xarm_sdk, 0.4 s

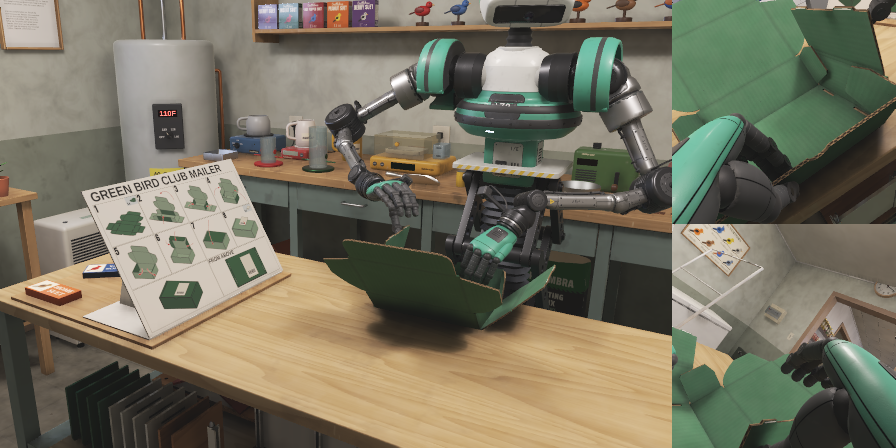R 481 -84 166, 47 57 -68, 44 52 74, 77, tips 15 1 124, 21 93 125, 4 93 125, -12 94 122, -28 95 107. L 412 39 40, 8 -34 -94, -98 15 -14, 0, tips 15 -39 124, 19 -53 124, 4 -51 124, -12 -49 121, -27 -51 109. Base. Camera 1620 444 522, -82 -51 -28, -53 85 0
right.set_servo_cartesian([481.1, -83.8, 166.4, 132.6, -0.5, 140.3])
right.set_gripper_position(683)
right.move_thumb(14.7, 0.9, 124.4)
right.move_index(21.1, 93.0, 124.9)
right.move_middle(3.9, 93.1, 125.3)
right.move_ring(-12.4, 93.6, 122.0)
right.move_little(-27.5, 95.1, 106.9)
left.set_servo_cartesian([411.8, 38.8, 40.2, -171.6, -18.5, -101.2])
left.set_gripper_position(0)
left.move_thumb(15.2, -39.2, 123.5)
left.move_index(18.9, -52.9, 124.5)
left.move_middle(3.9, -51.4, 124.3)
left.move_ring(-12.2, -48.7, 120.7)
left.move_little(-27.1, -50.6, 109.4)
base.move(0.0, 0.0, 0.0)

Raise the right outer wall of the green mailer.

right.set_servo_cartesian([482.2, -61.2, 162.9, 133.7, -0.5, 142.3])
right.set_gripper_position(670)
right.move_thumb(15.0, 1.8, 125.0)
right.move_index(21.7, 93.7, 125.1)
right.move_middle(4.0, 92.6, 125.2)
right.move_ring(-12.3, 93.7, 122.0)
right.move_little(-27.3, 94.9, 107.2)
left.set_servo_cartesian([411.0, 39.7, 36.1, -172.4, -18.6, -100.8])
left.move_thumb(14.2, -62.2, 113.5)
left.move_index(20.0, -40.2, 118.7)
left.move_middle(4.7, -42.4, 119.5)
left.move_ring(-12.2, -47.6, 120.7)
left.move_little(-27.1, -51.0, 109.4)
base.move(-0.1, 0.0, 0.0)
